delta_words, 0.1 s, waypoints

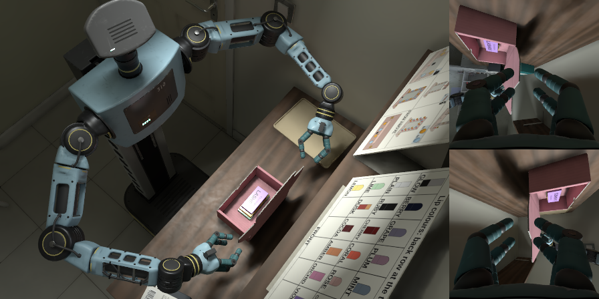R 4 1120 253, 72 54 45, -52 -2 85, 32, tips 19 -24 131, 19 24 131, -19 24 131, -19 -24 131. L 276 1119 558, -31 57 -76, 94 3 -35, 31, tips 19 23 131, 19 -24 131, -19 -24 131, -19 24 131. Base. Camera 2151, -1 89 46, 100 1 0

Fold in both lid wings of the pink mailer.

R left 1 tipleft 1 close 1t500500500i500501500m500500500r500500500 L right 1 down 2 near 4 tipnear 2 cw 1 close 1t500500500i500500500m500500500r500500500 B499500500
